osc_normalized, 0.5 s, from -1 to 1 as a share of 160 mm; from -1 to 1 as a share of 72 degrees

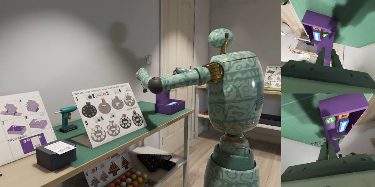R 558 -91 956, -2 78 -63, -100 -3 1, 5. L 540 140 972, 2 -74 -67, 100 3 0, 20. Base. Camera -368 1438 1249, 62 -77 -18, -78 -62 -1

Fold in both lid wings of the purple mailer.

[0.000, 0.000, 0.000, 0.000, 0.000, 0.000, 1.00, 0.259, -0.343, 0.466, 0.222, 0.005, 0.000, 1.00, 0.000, 0.000, 0.000]
